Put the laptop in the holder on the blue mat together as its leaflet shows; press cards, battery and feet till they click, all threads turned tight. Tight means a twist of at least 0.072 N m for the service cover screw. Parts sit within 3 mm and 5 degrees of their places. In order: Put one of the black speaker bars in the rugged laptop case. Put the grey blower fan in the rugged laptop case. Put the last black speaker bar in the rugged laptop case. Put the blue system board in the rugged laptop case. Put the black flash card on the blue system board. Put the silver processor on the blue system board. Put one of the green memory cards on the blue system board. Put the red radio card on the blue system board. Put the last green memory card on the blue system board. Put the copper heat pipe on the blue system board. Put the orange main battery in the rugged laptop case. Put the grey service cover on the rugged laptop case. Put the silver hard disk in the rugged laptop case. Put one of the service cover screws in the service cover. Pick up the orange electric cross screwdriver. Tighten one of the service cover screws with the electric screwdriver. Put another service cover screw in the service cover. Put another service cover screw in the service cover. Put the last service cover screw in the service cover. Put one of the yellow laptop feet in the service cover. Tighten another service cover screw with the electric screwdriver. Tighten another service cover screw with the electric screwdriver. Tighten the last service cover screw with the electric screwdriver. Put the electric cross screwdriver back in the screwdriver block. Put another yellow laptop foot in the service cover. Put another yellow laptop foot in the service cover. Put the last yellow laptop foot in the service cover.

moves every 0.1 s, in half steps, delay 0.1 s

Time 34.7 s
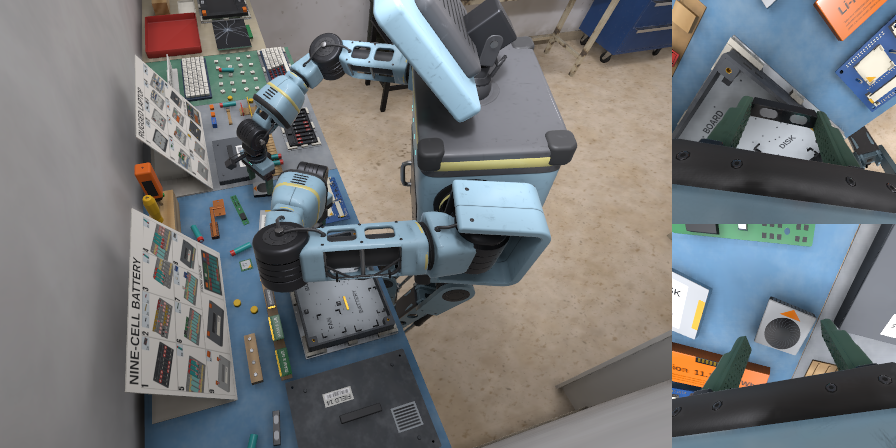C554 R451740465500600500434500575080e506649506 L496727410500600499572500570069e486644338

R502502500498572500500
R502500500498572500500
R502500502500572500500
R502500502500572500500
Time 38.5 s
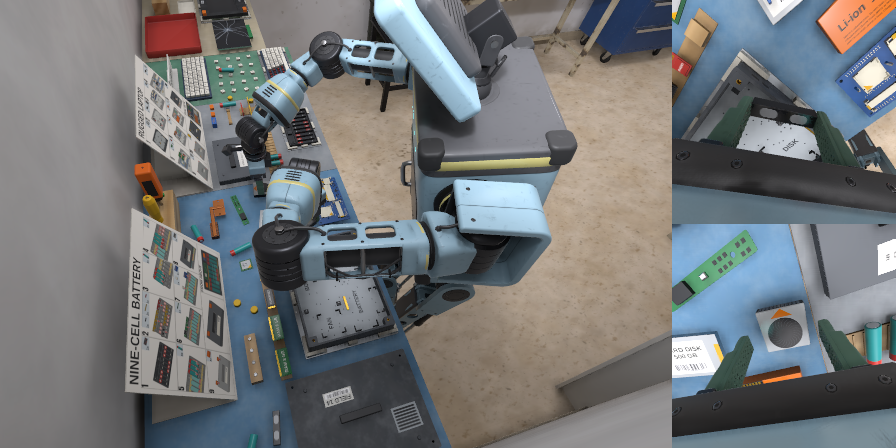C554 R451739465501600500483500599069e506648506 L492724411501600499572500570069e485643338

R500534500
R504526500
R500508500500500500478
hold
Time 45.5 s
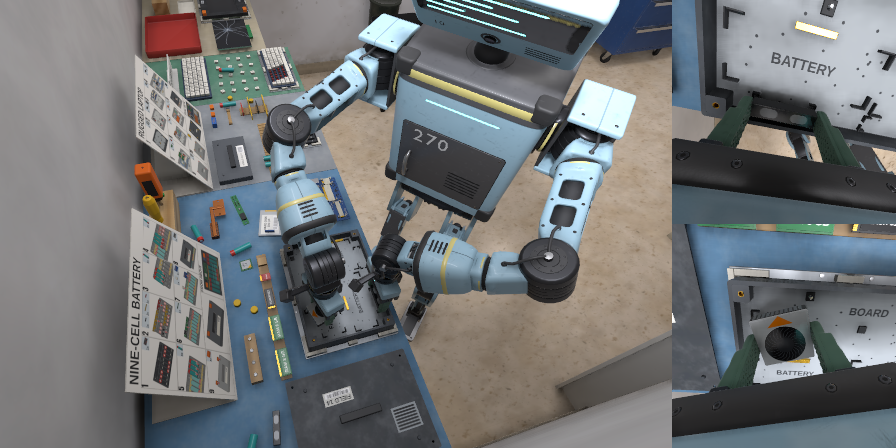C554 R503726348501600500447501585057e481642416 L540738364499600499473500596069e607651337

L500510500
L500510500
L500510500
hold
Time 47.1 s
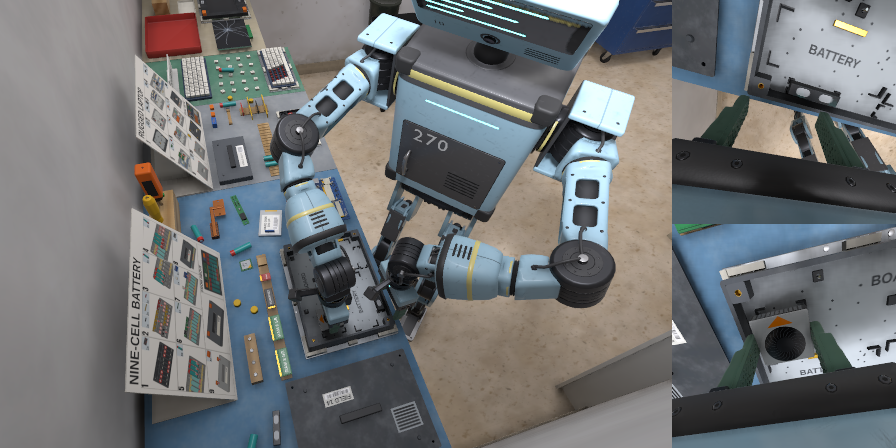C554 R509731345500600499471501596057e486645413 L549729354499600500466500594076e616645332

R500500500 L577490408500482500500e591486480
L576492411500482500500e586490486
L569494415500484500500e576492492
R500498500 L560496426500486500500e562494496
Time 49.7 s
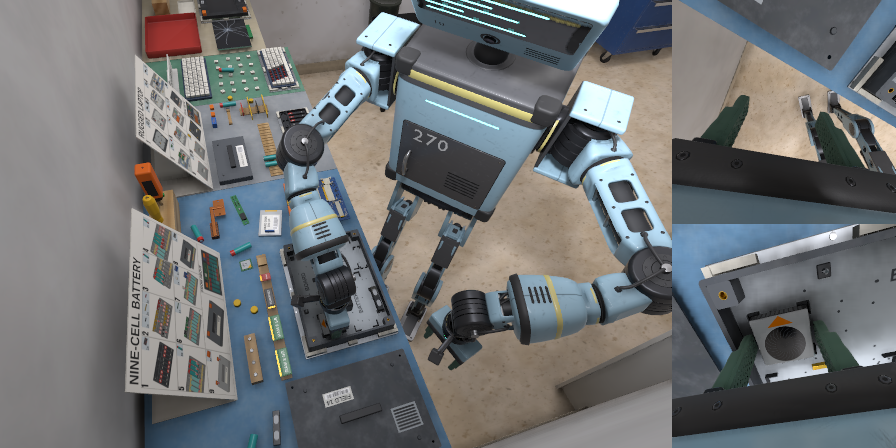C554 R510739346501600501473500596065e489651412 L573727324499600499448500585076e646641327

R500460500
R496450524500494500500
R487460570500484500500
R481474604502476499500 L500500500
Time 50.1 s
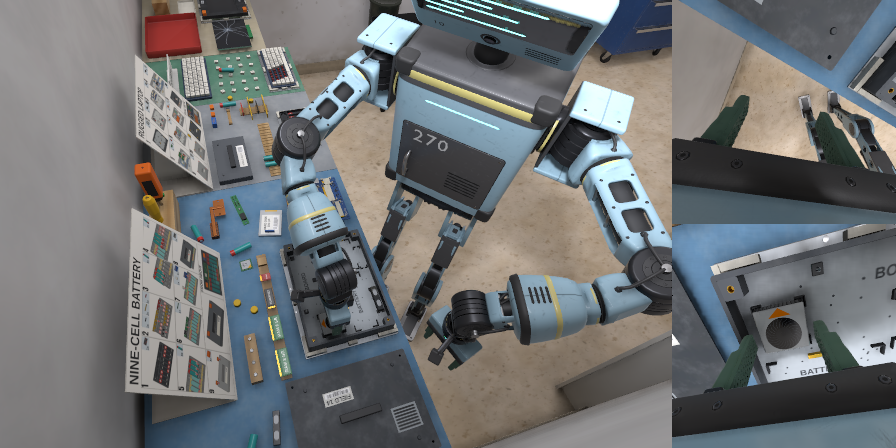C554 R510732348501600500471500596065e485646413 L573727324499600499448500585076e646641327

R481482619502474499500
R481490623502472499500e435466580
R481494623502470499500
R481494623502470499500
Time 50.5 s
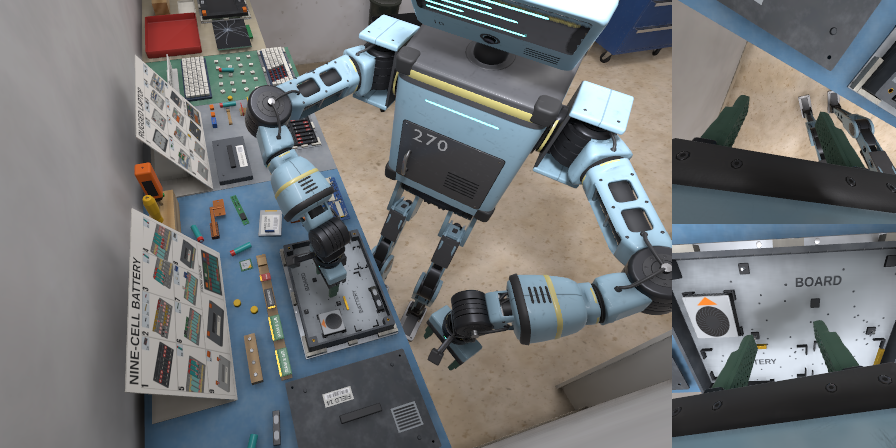C554 R505728372500600500453500588065e469637430 L573727324499600499448500585076e646641327

R480494624502472499500
R481496619502474499500
R485498607502476499500e469506596
R488500581502480499500e478512581
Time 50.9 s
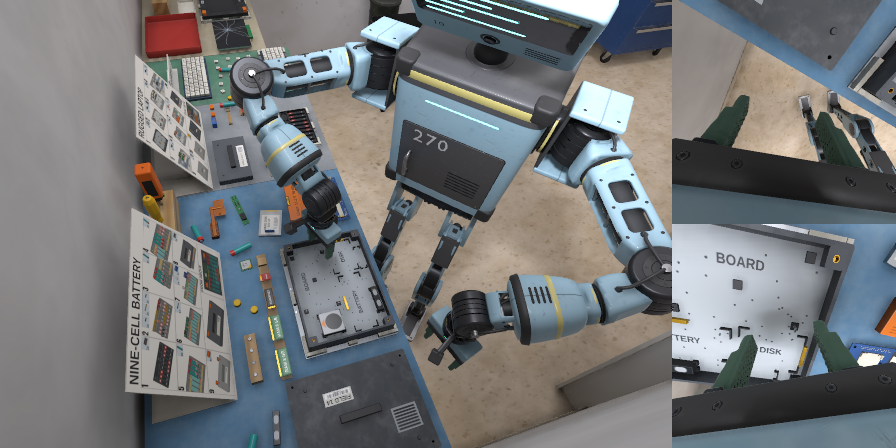C554 R501726398500600500435500576065e459634451 L573727324499600499448500585076e646641327

R492502550502488499500e489508550
R497504525503494501500
hold
hold
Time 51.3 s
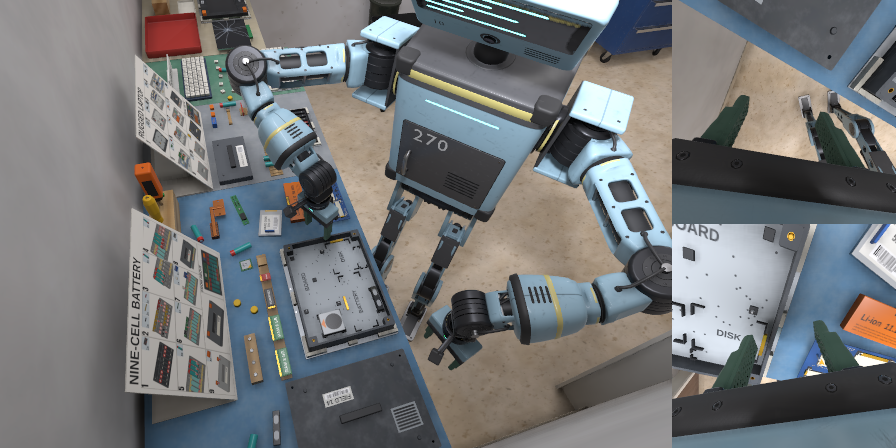C554 R499727411500600501428500569065e455636463 L573727324499600499448500585076e646641327

hold
R498500501
B501500498
B503501490
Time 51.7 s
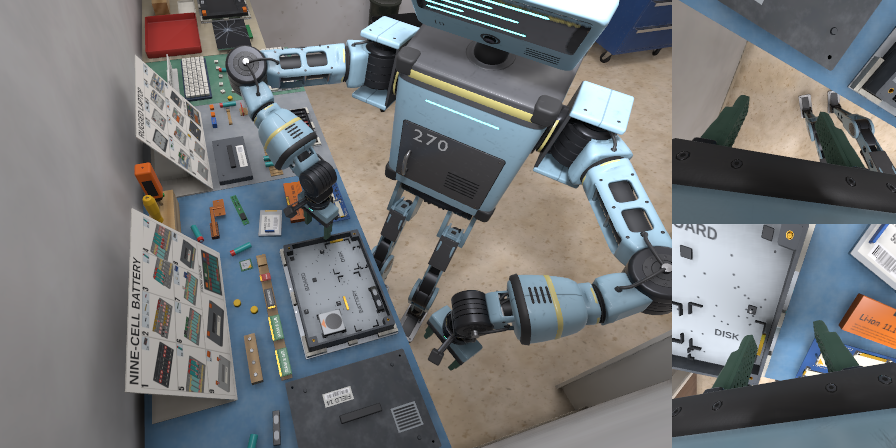C554 R499727411500600501428499569065e455636463 L573727324499600499448500585076e646641327

B507503478
B511505466
B514506456
B517506446
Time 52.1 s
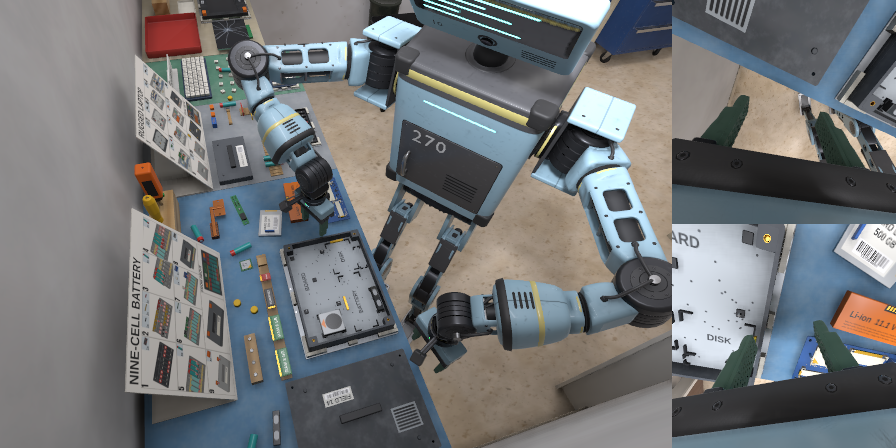C554 R496727415500600501433499575065e456636468 L563726322499600499454500589076e638641321

B520507438
B522508432
B523508427
B524508425
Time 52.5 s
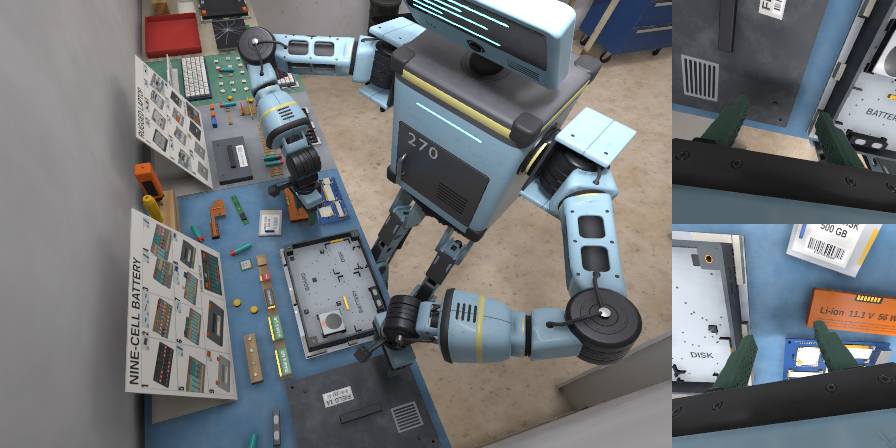C554 R489727425500600501449499586065e460635484 L537726321499600500473500596076e611641306

B524508424
B523508426
B522508429
B521508435
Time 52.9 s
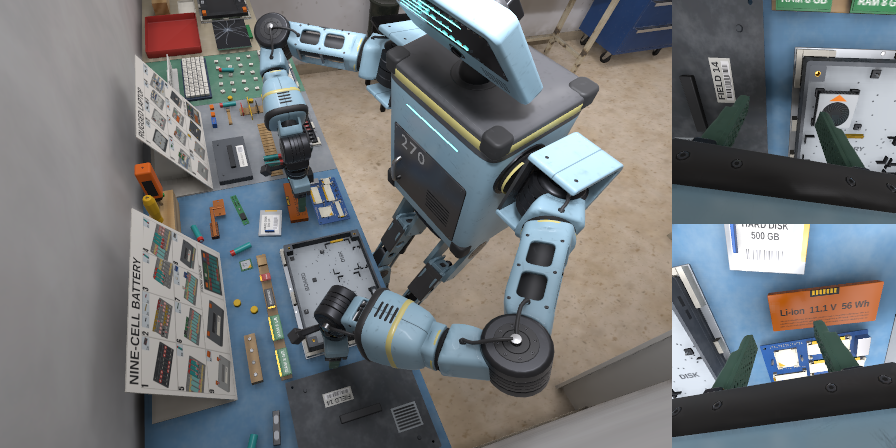C554 R483727439501600501470499595065e469636504 L506727327499600500495500600076e575641295

B519507442
B516506450
B512505460
B509503471
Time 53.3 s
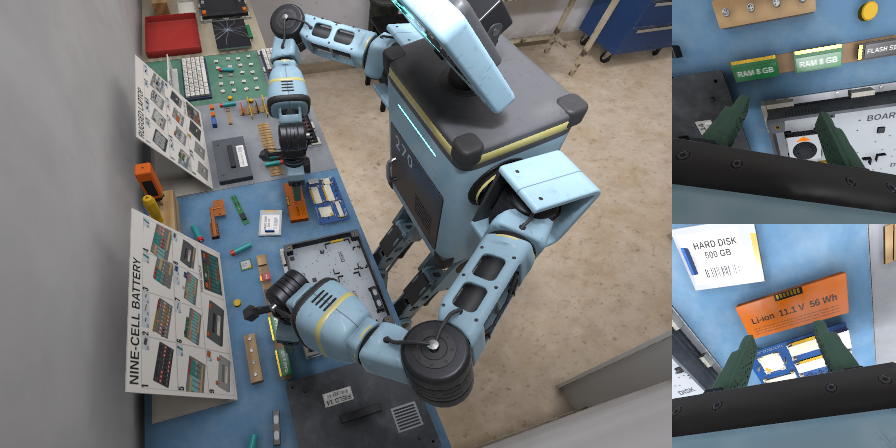C554 R481727450501600501487499599065e479636516 L485727335499600500513500599076e545641292

B505502483
hold
hold
R530508540500486500477e533524551 L501502454500492500516 B500500500
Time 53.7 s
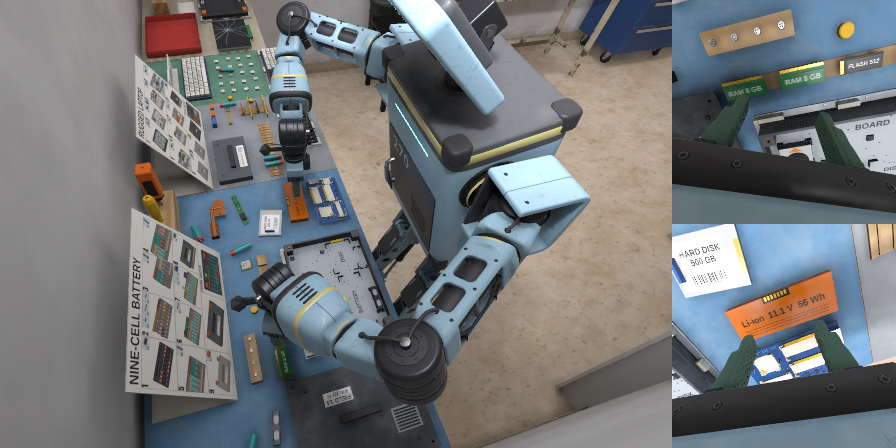C554 R481727453501600501491499600065e483636520 L480727338499600500517500599076e536641293

R557518577498474501500e569544593 L500504406500486500500
R560528582498474501500e576538591 L501504382500482500500
R548534566498480501500e567532565 L501504373500480500500
R529530537499488502500e541522537 L499510366500478500500
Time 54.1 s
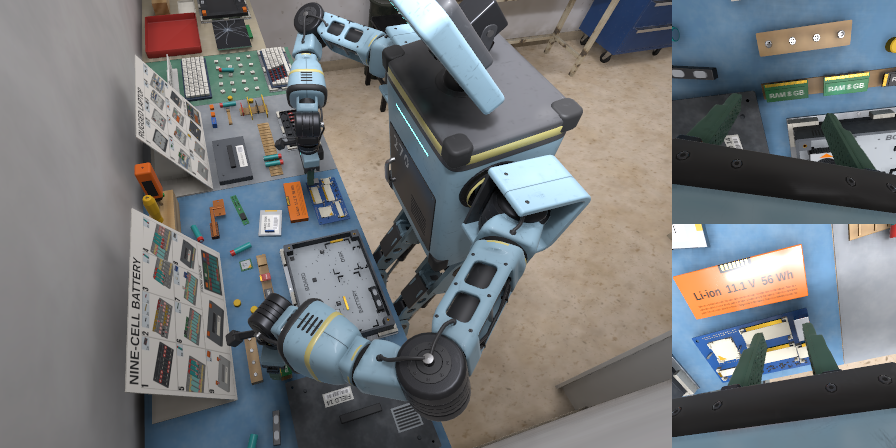C554 R492732468500600500475500597042e494642535 L480727318499600500506500600092e543641287

R512524516500494500500 L498520368500480500500
L499534381500482500500
L501546402500484500500
R500500500 L500540442
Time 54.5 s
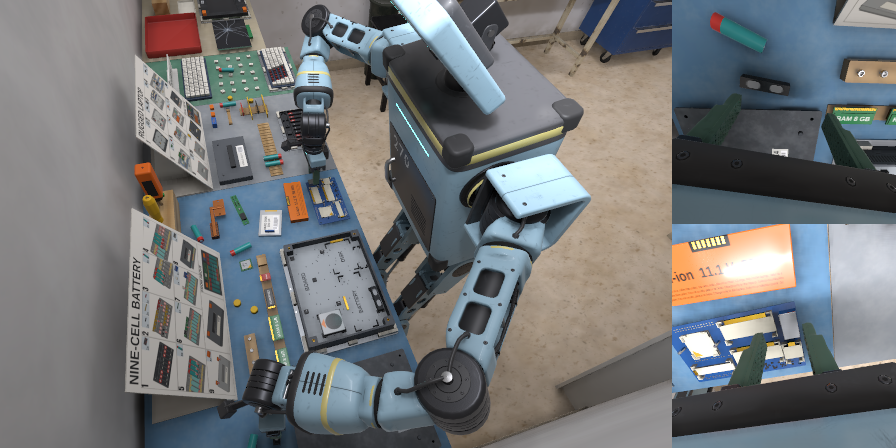C554 R494736471500600500471500596042e500645540 L480733291500600500491500600092e550644283

L498528479498496499500
L497514497
L498504499
hold
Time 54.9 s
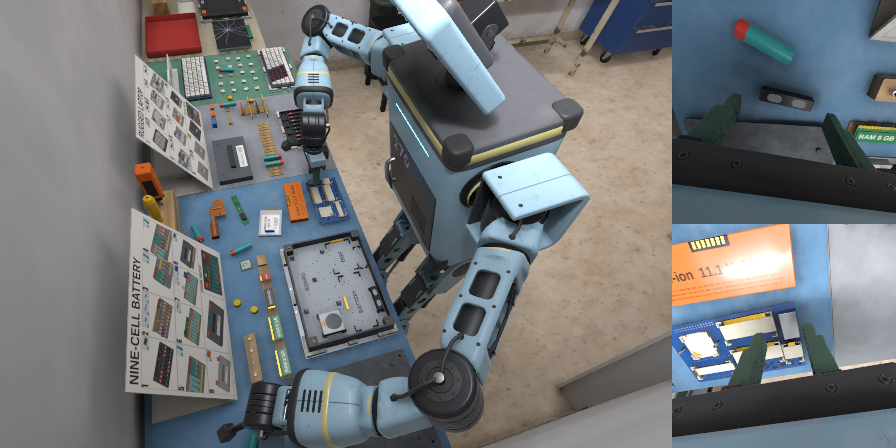C554 R494736471500600500471500596042e500645540 L479738286500600500488500599092e549648284

hold
R496512505500502500500 L499516504499502502500
R495524509502502501500 L498530506499504502500e490510507
R498530508502502501500 L498538506e487514511
R499530502 L498534501
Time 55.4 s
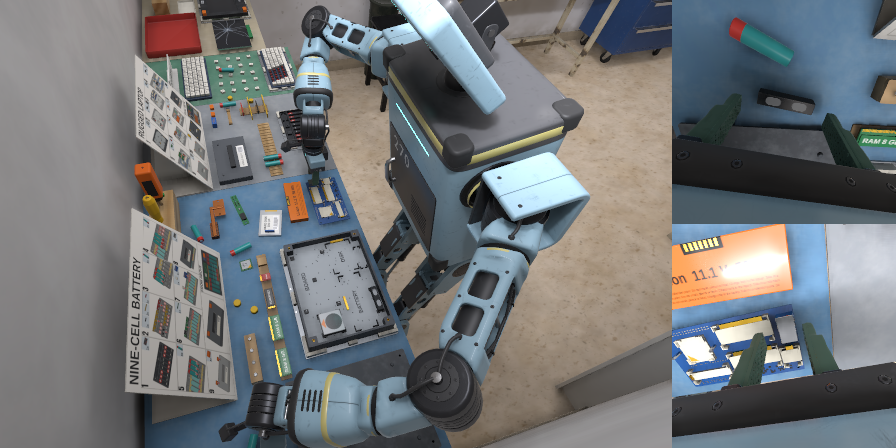C554 R494738472500600500472500596042e499646539 L480742286500600499490501599092e548649285

R500520500 L500522500
R500506500500500500460 L498506499500500500466
R500500500500500500460
R500500500500500500460
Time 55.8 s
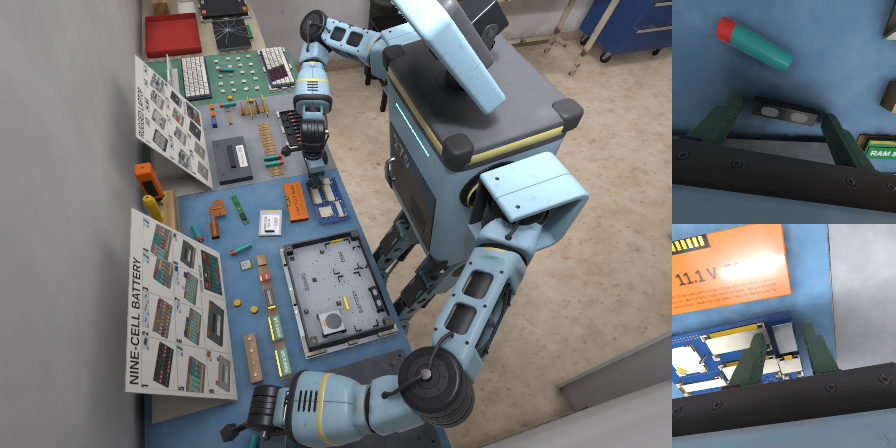C554 R493743473499600501473499596040e499648538 L479747286499600499490501599084e546652287

hold
hold
hold
R500496500 L502498501
R500484500 L502484501
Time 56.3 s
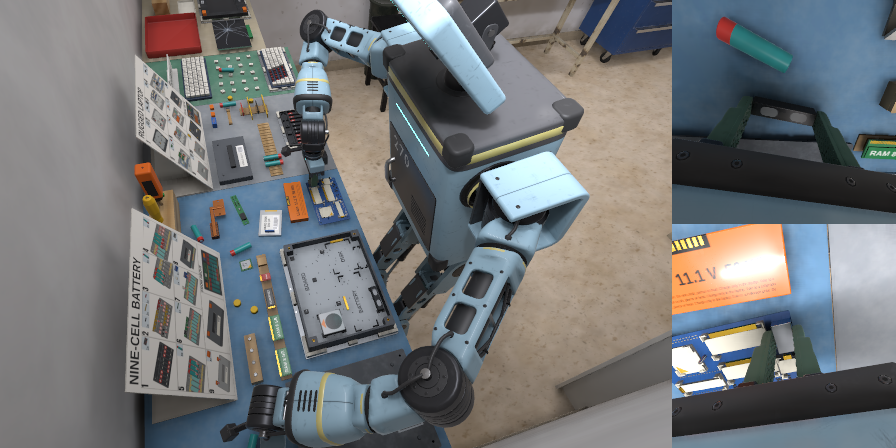C554 R494743473500600501473499596021e498648538 L479747286500600499490500599069e546652287

R498466493 L503464505
R488442469 L511432526
R478426440 L526414553501498498500
R467438411e434480433 L540428584502496499500e533452478
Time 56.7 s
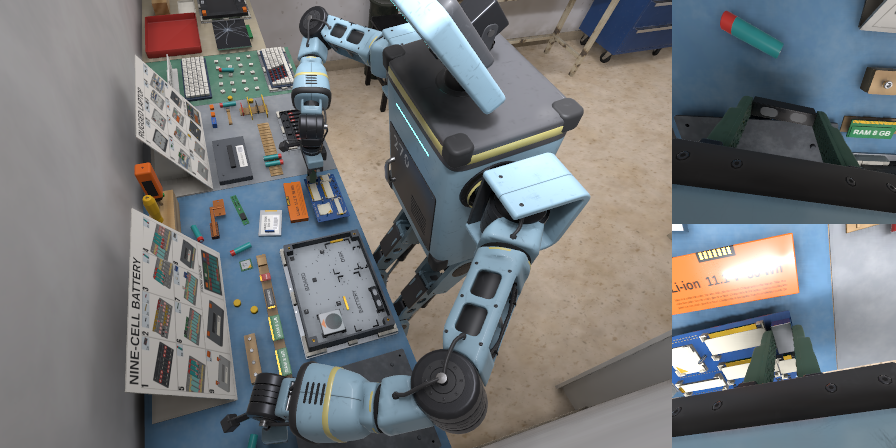C554 R492733468499600500473499596021e498646538 L481736290499600499490501599069e550647284

R461462395e421486406 L553458607502494499500
R455478387e425496393 L556482618501494498500
R456488385e436500390 L557494620501494498500
R458492384 L556500622501494498500
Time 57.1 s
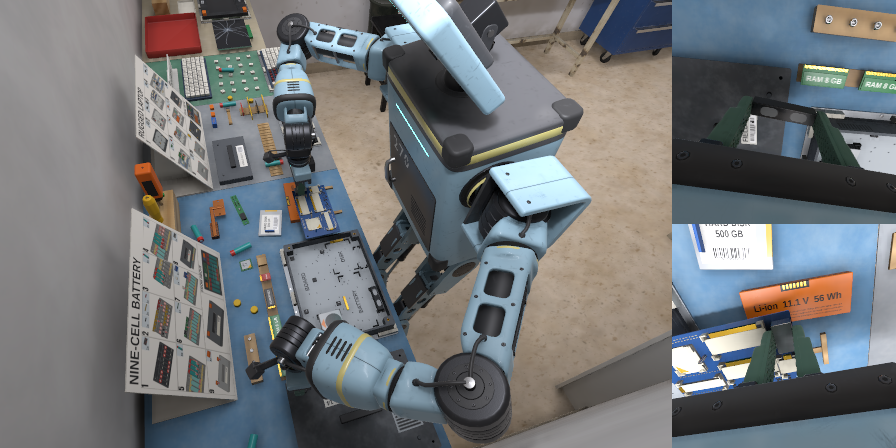C554 R483725445500600501473499596021e482643519 L492727314499600499485501599069e555640280

R458492386498498501500 L556500622501494498500
R461494395 L557502620500494500500
R468498410 L557502620500494500500e452512528
R478500440 L557502620502494499500e441514537
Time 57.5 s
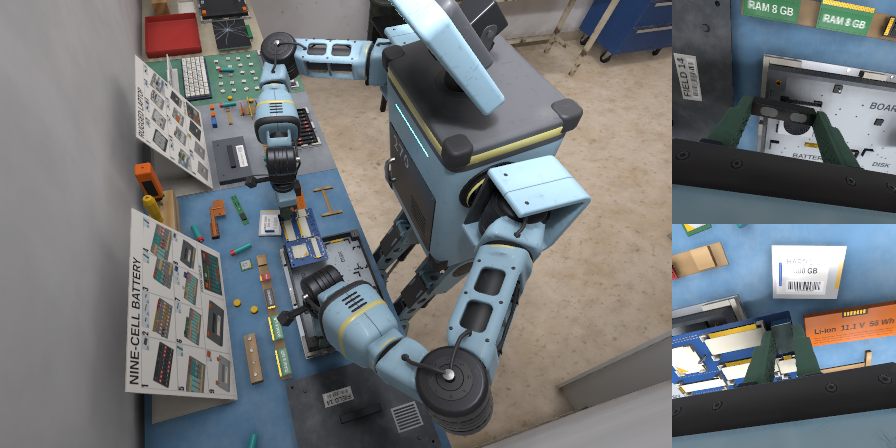C554 R475724420500600501472499596021e473644496 L504727340499600499481501598069e550641283

R488502469 L557502620501494498500e434522548
R495502490 L557502620500494500500e428530561
L556502622500494500500e425534572
L555508620501494498500e426544585
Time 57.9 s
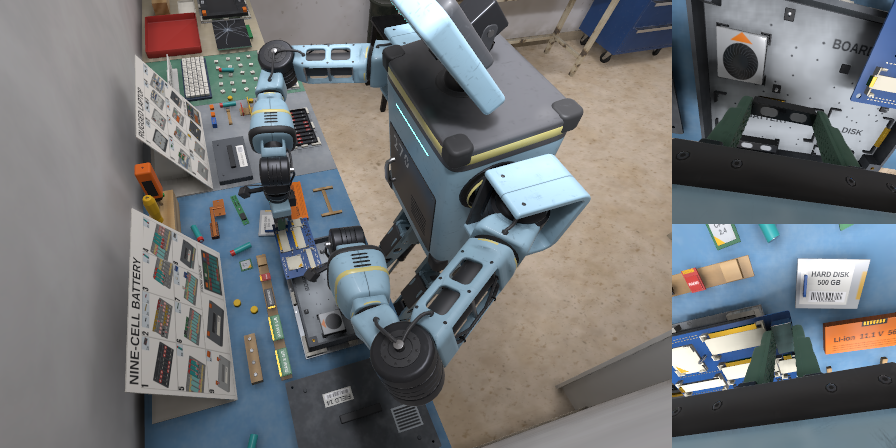C554 R472724414500600500472500596021e472645487 L517727367499600499476501597069e535646294

L552510615500494500500e433548595
L544516594e450546586
L533520568502496501500e469538564
L519522537
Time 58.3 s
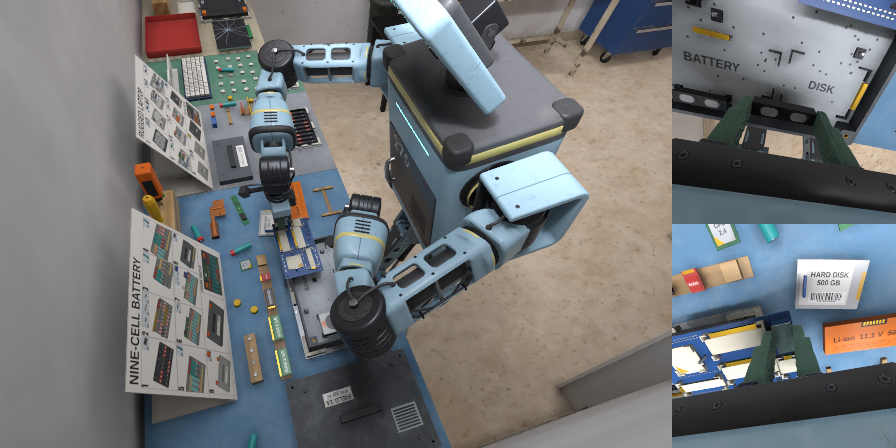C554 R472724414500600500472500596021e472645487 L527730390499600499473501596069e521656313

R501498498 L507516512
L501508502
hold
hold
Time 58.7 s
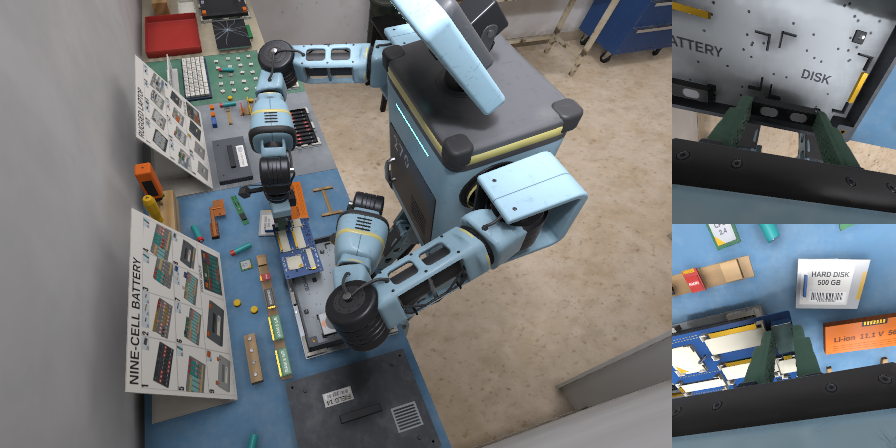C554 R472724414500600500472500596021e472645487 L529733394499600500472500596069e519660318

hold
L508506515500502500500
L515512529
L510518522500502500500
L504518507
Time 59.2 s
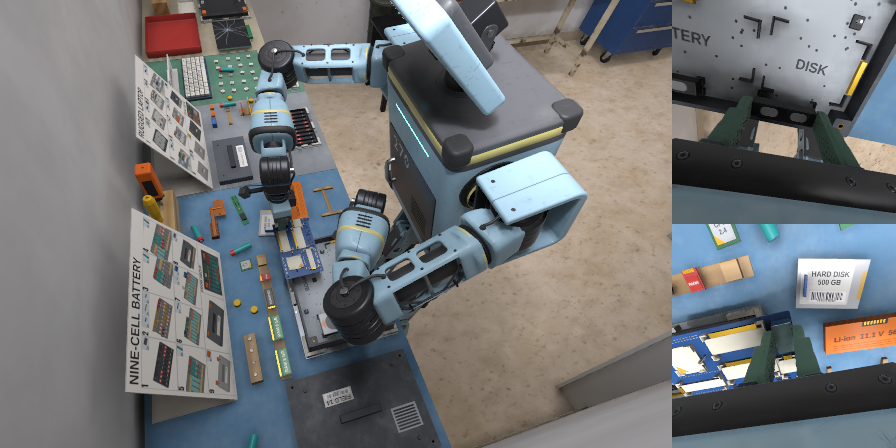C554 R472724414500600500472500596021e472645487 L531734398499600500473500596069e518662322

L500516500
L500512500
L500510500
L500508500
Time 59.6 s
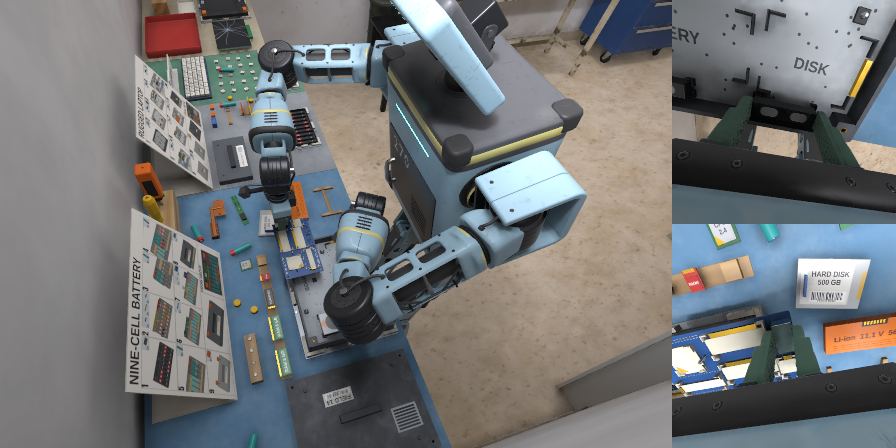C554 R472724414500600500472500596021e472645487 L531738398499600500473500596069e518665323

L500508500
L500508500
L500506500
hold
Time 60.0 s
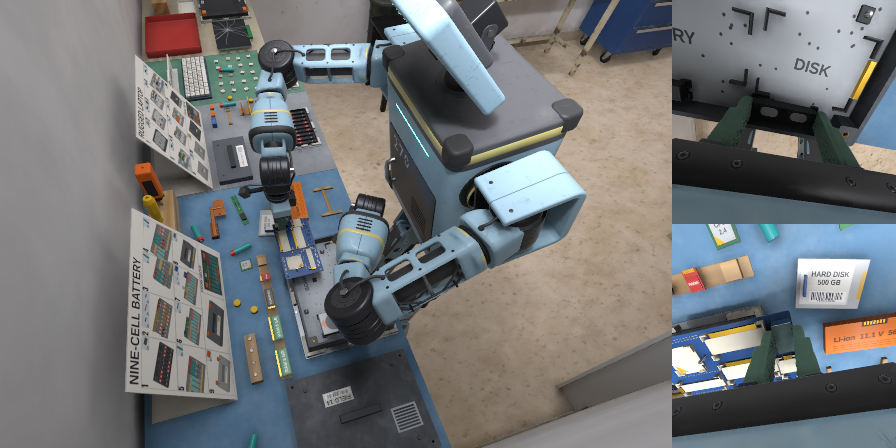C554 R472724414500600500472500596021e472645487 L531739398499600500473499596069e519666323

hold
L500500500
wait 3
R532506453 L500500500500500500510
R561514411 L500500500500500500507
R563516410
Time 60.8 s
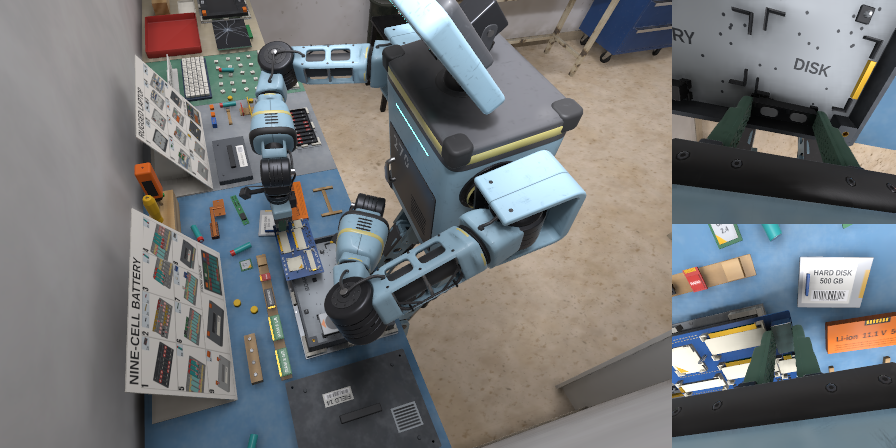C554 R475725410500600500472500596021e472646484 L531739398499600500473500596074e519666323

R547512432
R528510462
R513510483
R504506493
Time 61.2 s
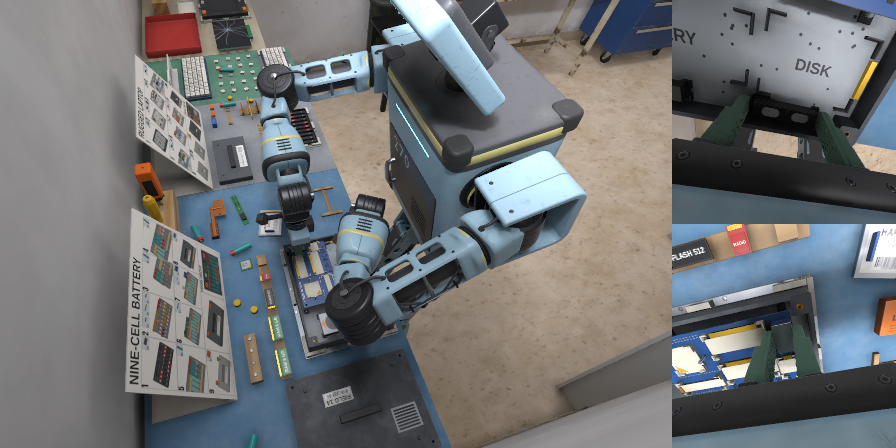C554 R485728395500600500472499596021e473651468 L531739398499600500473500596076e519666323

L500496500
L500474500
L500454500
L500468500
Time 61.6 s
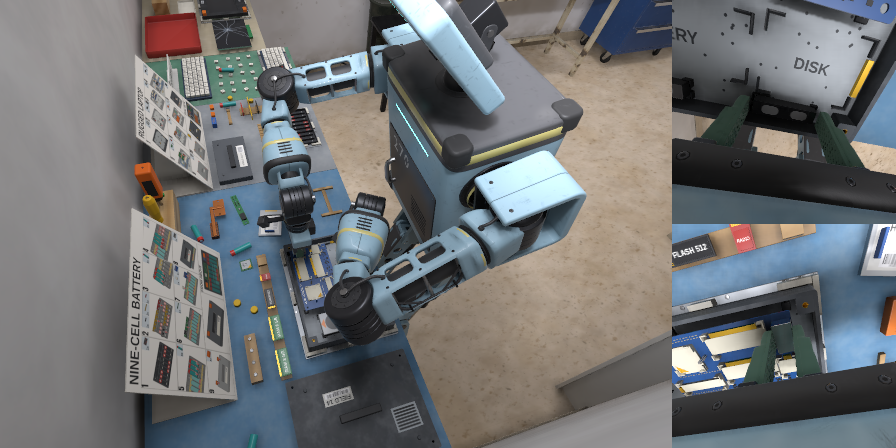C554 R486729394500600500472500596021e473651467 L531737398499600500473499596076e518665323

L500490500
hold
hold
R499516504
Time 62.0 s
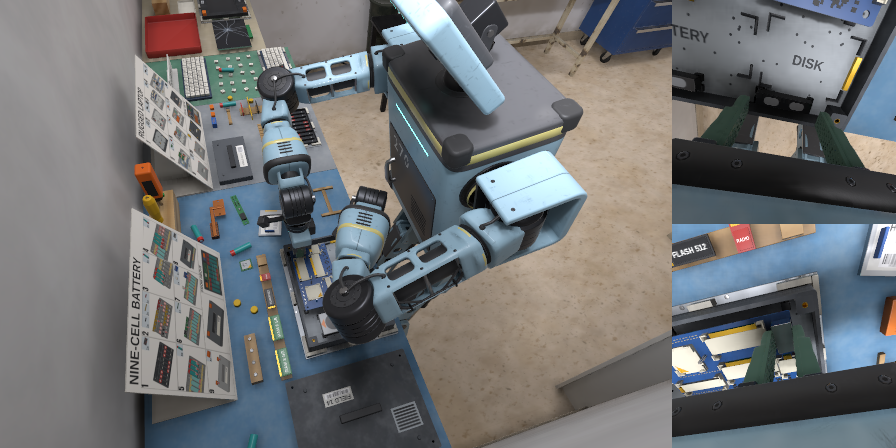C554 R486729394500600500472500596021e473651467 L531733398499600500473499596076e518662322

R496532505e502510501
R496528505
R498512499
R500510500
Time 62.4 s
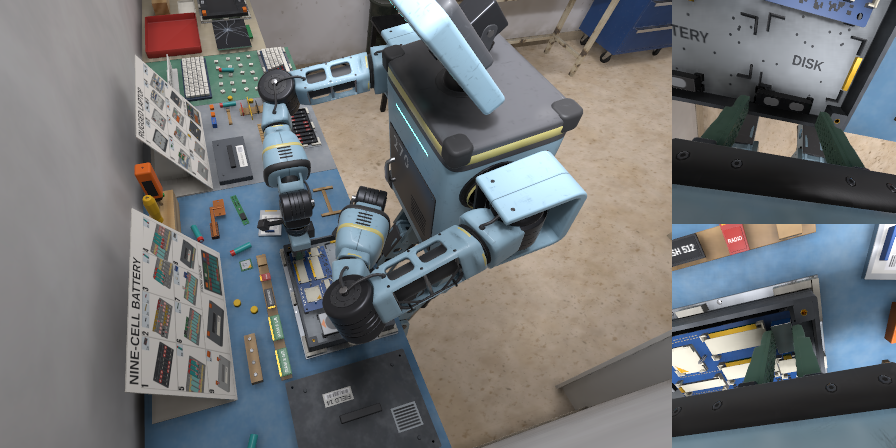C554 R485734395500600500472500596021e473653467 L531733398499600500473500596076e518663322

R502510501
R502512501
R500512500
R500508500500500500500
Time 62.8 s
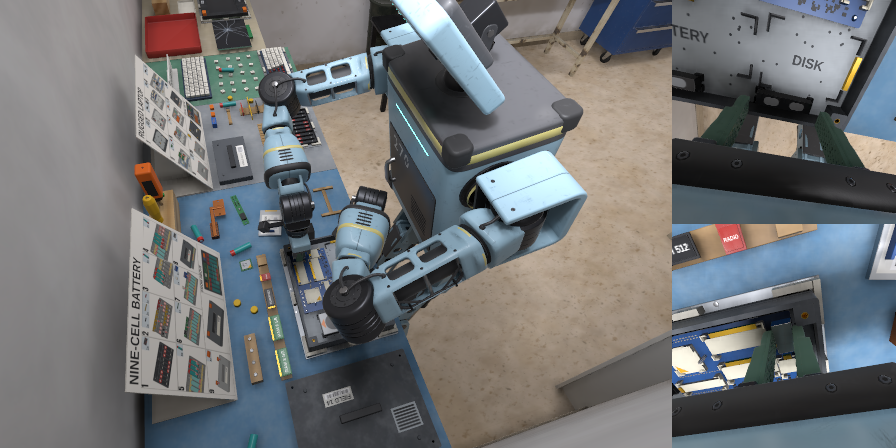C554 R485736395500600500473500596021e473655467 L531733398499600500473500596076e518662322

hold
hold
hold
R500502500500500500510
R500502500500500500508
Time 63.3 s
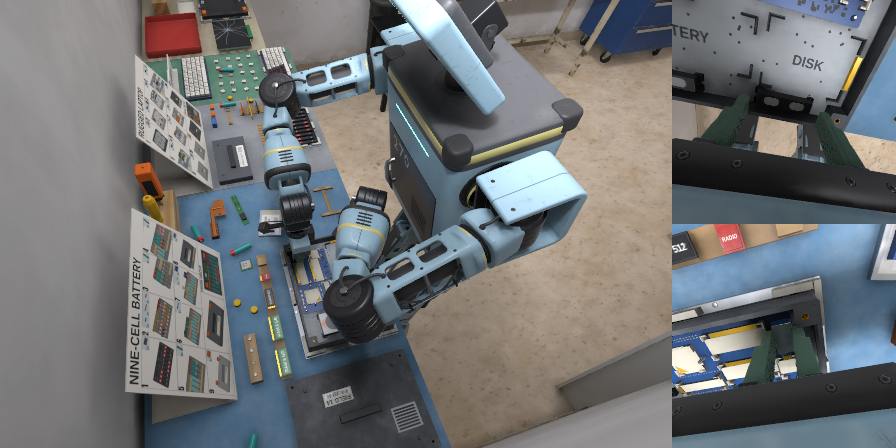C554 R485737395500600500473500596021e474655466 L531733398499600500473500596076e518663322

hold
hold
R500498500 L495498494500504500462
R500482500 L468488472500526500500
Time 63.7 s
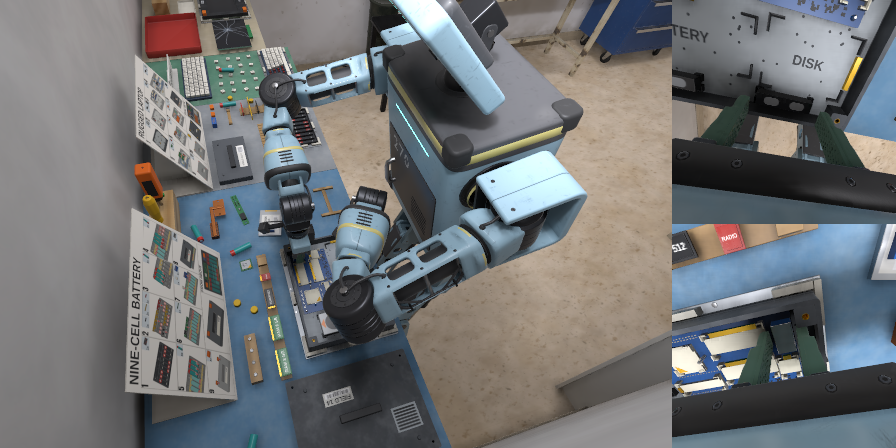C554 R486737395500600500473500596029e474655466 L531733398499600500474500596076e518663322

R493466502500496500500 L437480444500548500500
R467462513500470500500 L418482431500562500500e515426440
R440468528502442501500 L415492426500568500500e519434447
R425476535502430501500 L412496429500568500500e518442457
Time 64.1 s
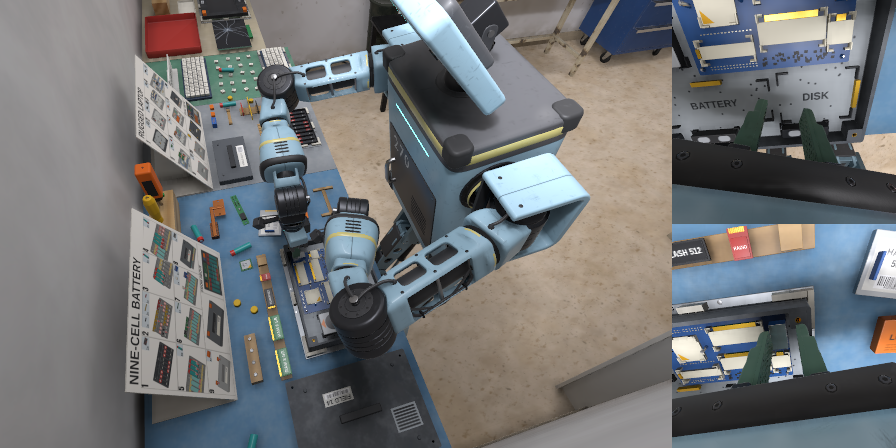C554 R481730397500600500458500591029e473651469 L517730385499600500511500599038e520652313

R423484536501430498500 L414498431498568499500e515448471
R423490536501430498500 L410498437498568499500e509460482
R425494535500428500500 L404498441500570500500e505474491
R438498528502440501500 L400498457500570500500e494486505
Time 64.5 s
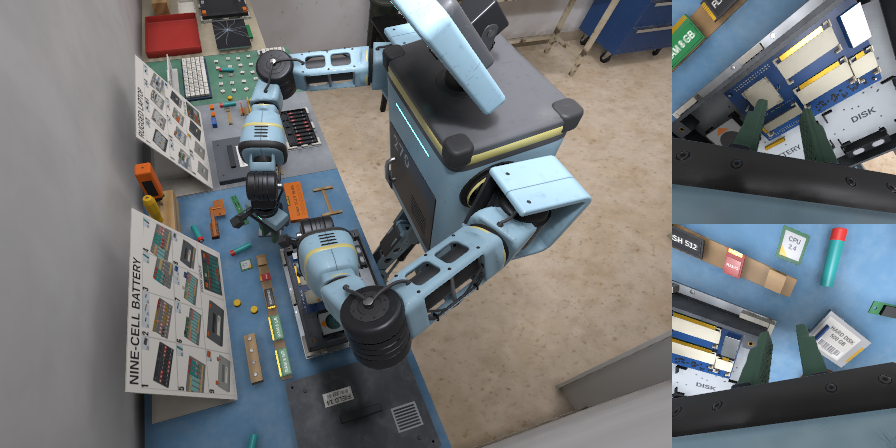C554 R464727405501600500417500556029e471646476 L497729370500600500559500581038e523640306

R455498520501458502500 L394498472499570502500e483496524
R476500512500476500500 L396514487499568502500
R492502506500490500500 L405542498499560502500
L432554503500542500500
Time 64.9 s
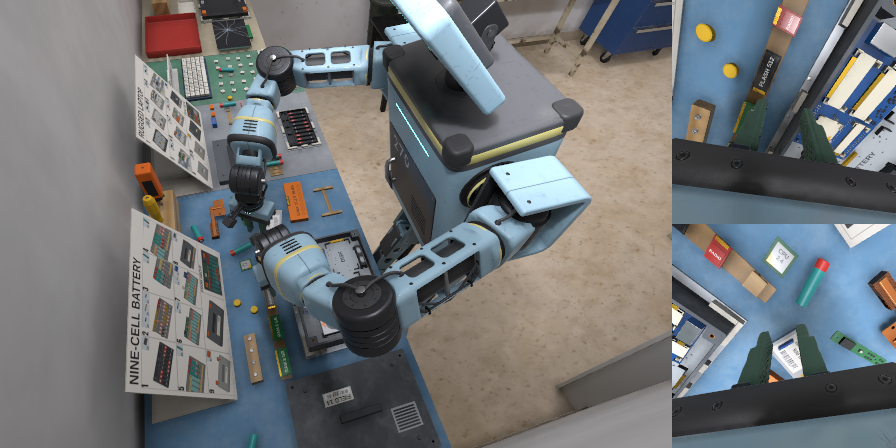C554 R456727409500600500405500531029e471645479 L475732365500600500591500542038e520640310

L468542503499520502500
L491524502499506502500
L502512501
L502504501
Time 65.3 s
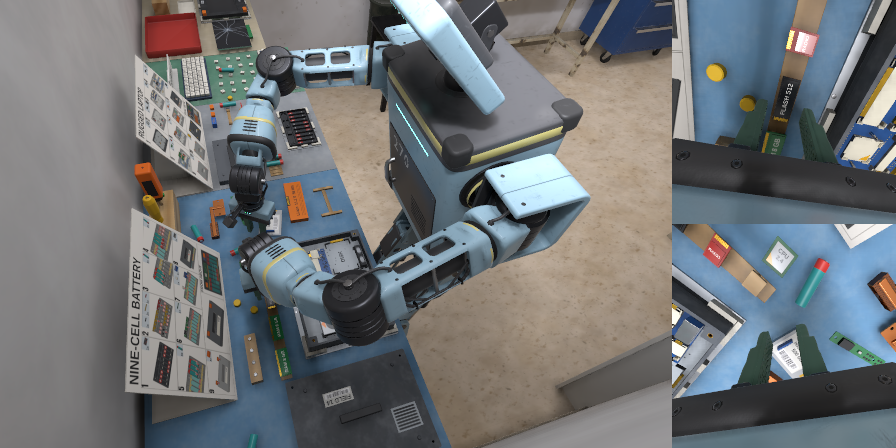C554 R456727409500600500405500531029e471645479 L468739365500600500596500528038e517647317

hold
L500500500
L502512501
L501532502498504499500
L499538504e495518517
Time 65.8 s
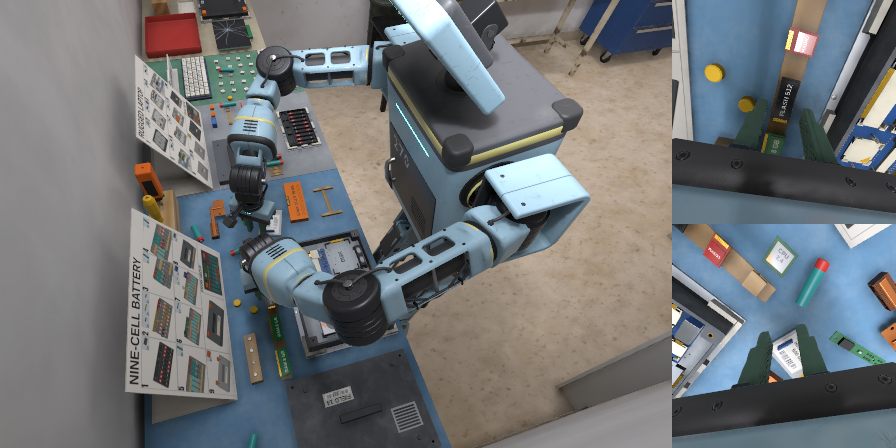C554 R456727409500600500405500531029e471645479 L468741365500600500596500529038e517648317

R498500499 L499524502
L500508500
hold
L500500500500500500462
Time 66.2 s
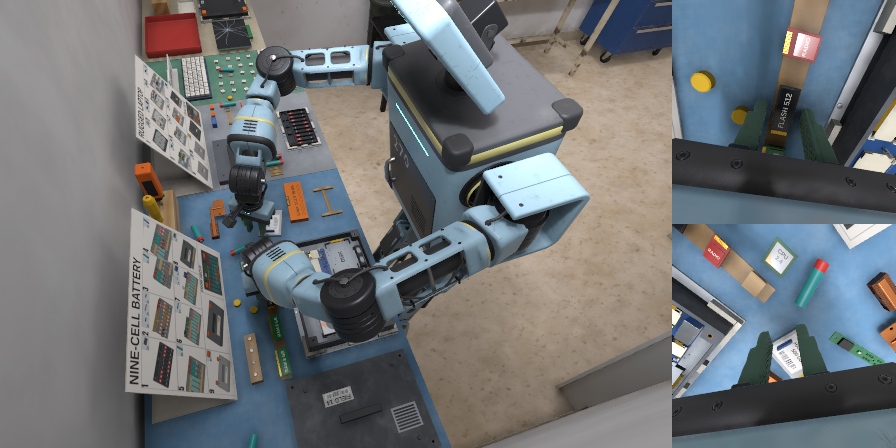C554 R456727409500600500405500531029e471645479 L468746366500600499596500527038e516651319

hold
hold
hold
hold
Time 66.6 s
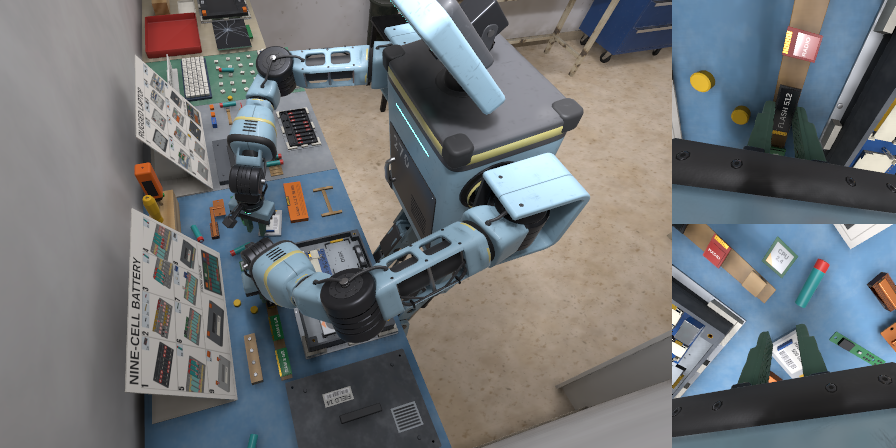C554 R456727409500600500405500531029e471645479 L468746366500600499596500527021e516651319

hold
R494502486500484500523 L500492500
R482508462500456500500 L500476500
R472514444500438500500 L515452500
R470520439500432500500 L541426501
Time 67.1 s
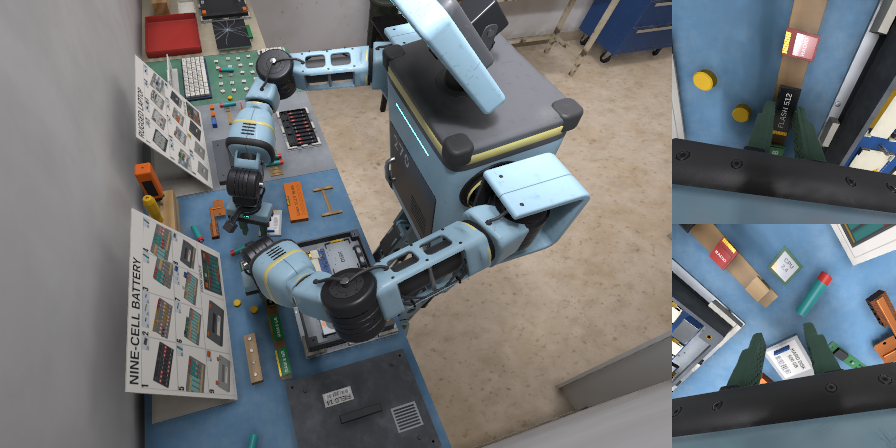C554 R454728405500600500401500516051e471646475 L468744366500600499596500527021e516650319

R474526447500440500500 L574426505e522440452
R481532459499452502500 L602454506e526454451
R487534473499468502500 L621484508501498498500e529476456
R493524488500484500500 L625504507e528494462
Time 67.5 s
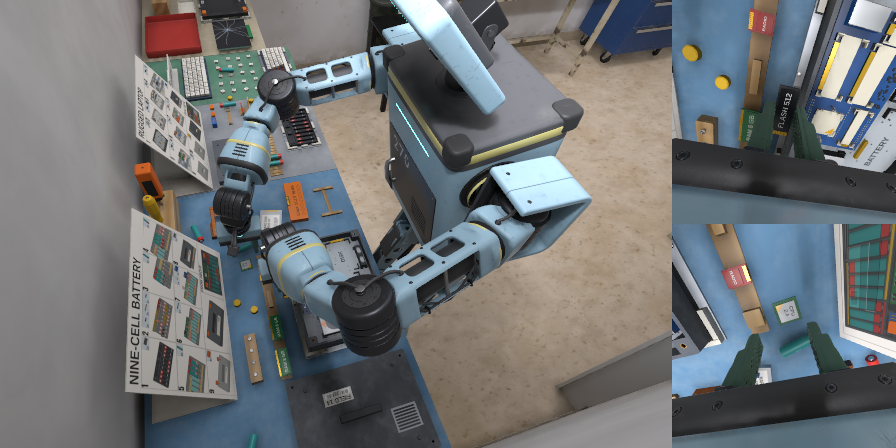C554 R448733394500600500404500472052e474651461 L483730367499600499596501527021e521639309

R497510497 L607514506e522506473
L582526505e513518485
R498502499 L549524504
L522518502
